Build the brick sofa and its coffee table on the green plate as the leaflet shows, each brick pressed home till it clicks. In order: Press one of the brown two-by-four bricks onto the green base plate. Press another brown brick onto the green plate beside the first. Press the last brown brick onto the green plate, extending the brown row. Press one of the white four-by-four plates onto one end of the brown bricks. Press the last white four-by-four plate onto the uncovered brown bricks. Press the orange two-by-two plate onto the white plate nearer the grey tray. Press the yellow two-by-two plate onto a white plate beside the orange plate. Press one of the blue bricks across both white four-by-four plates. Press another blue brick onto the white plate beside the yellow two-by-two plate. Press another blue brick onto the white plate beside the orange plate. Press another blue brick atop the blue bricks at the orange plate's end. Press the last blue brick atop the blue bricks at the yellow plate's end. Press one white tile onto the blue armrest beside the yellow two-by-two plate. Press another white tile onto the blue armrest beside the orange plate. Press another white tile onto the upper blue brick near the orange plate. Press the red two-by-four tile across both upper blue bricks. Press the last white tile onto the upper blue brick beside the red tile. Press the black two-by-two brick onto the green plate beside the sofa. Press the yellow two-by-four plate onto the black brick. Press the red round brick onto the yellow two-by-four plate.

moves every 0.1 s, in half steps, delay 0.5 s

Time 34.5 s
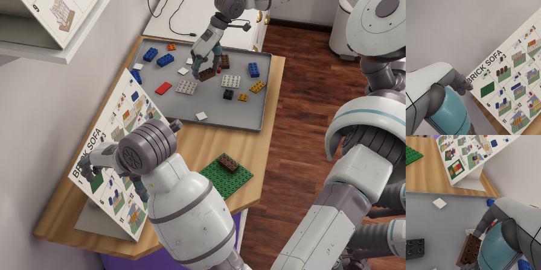C548 R504778571501600500417501444038t522518653i521597654m509556579e623713641 L451723407500600500587500451119t521514652i530370654m506370654e535745339

R509498385500534500500
R510500387500534500500e400490441
R511502386500536500500e394486429
R510500384501536502500e388486416
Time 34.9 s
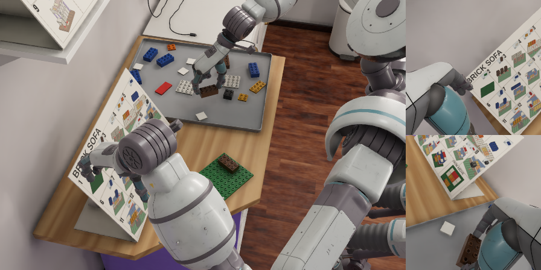C548 R506778549500600500406500466038t522518653i521597654m509556579e614706637 L452722407501600500587499451119t521514652i530370654m506370654e535745339

R510500384501534502500e387492405
R509500385500534500500e389490393
R511504388502534499500e394496385 Le499504498
R507496390502534499500e402492379
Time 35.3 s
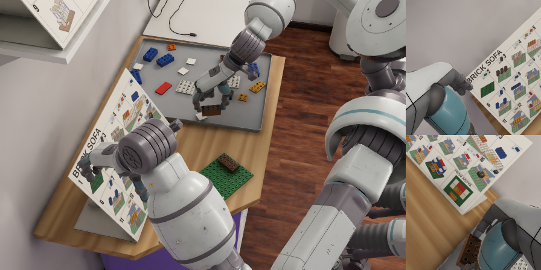C548 R508778525500600499400500490038t522518653i521597654m509556579e595704628 L451722407501600500587499451119t521514652i530370654m506370654e535745339

R512504395502534499500e412500380
R509500401500534500500e424498377
R509508414502534499500
R505510428503534501500e445538398
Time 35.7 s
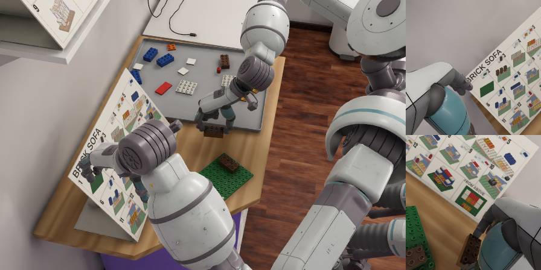C548 R509778501500600499401500516038t522518653i521597654m509556579e573703609 L451723407501600500587499451119t521514652i530370654m506370654e535745340

R505518444501534502500e456566422
R504524459500534500500e466560432
R501526477502532499500
R500522488502528499500
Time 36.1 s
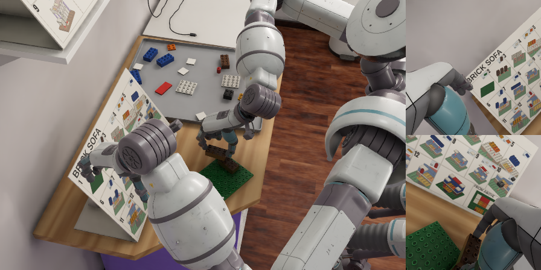C548 R511778480500600499408500539038t522518653i521597654m509556579e554702585 L451723407501600500587499451119t521514652i530370654m506370654e535745339

R502518495500522500500
R502512499500516500500
R500508500
hold
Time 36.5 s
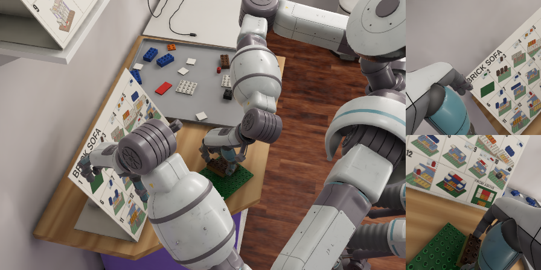C548 R512782469499600499421500561038t522518653i521597654m509556579e544712567 L451723407501600500587499451119t521514652i530370654m506370654e535745339

hold
hold
R501502506501498502500
R501502511502496503500
